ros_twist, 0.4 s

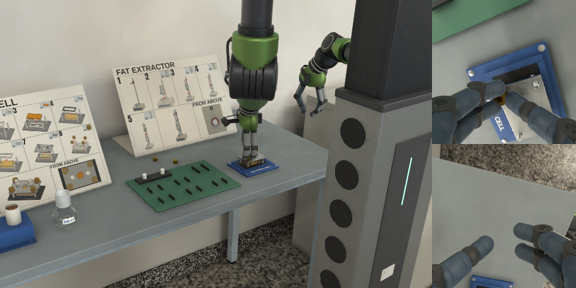R 389 -289 142, 0 0 -100, -95 -32 0, 20, tips 0 -19 146, 12 18 146, -12 18 146. L 366 -13 53, -8 1 -100, 89 -44 -8, 1, tips 0 10 144, 12 -7 145, -12 -10 146. Base. Camera -678 854 681, 75 -53 -40, -57 -82 2

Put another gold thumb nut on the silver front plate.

right_twist: {linear: {x: 0.000, y: 0.000, z: 0.000}, angular: {x: 0.00, y: 0.00, z: 0.00}}
right_gripper: {position: 0.020}
right_thumb: {thumb_x: 0.000, thumb_y: 0.000, thumb_z: 0.000}
right_index: {index_x: 0.000, index_y: 0.000, index_z: 0.000}
right_middle: {middle_x: 0.000, middle_y: 0.000, middle_z: 0.000}
left_twist: {linear: {x: 0.001, y: 0.000, z: 0.000}, angular: {x: 0.00, y: 0.00, z: -0.03}}
left_gripper: {position: 0.000}
left_thumb: {thumb_x: 0.000, thumb_y: 0.006, thumb_z: 0.004}
left_index: {index_x: 0.000, index_y: -0.003, index_z: 0.001}
left_middle: {middle_x: 0.000, middle_y: 0.000, middle_z: 0.000}
cmd_vel: {linear: {x: 0.000, y: 0.000}, angular: {z: 0.000}}
